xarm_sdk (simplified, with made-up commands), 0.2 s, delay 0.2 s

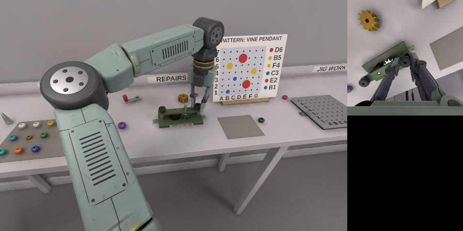R 736 -95 72, 0 0 -100, -39 -92 0, 25. Camera 240 0 445, 76 0 -66, -1 -100 0
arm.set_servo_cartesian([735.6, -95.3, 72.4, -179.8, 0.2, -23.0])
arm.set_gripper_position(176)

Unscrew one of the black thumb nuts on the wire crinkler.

arm.set_servo_cartesian([737.5, -95.1, 71.5, -180.0, -0.1, 30.4])
arm.set_gripper_position(0)
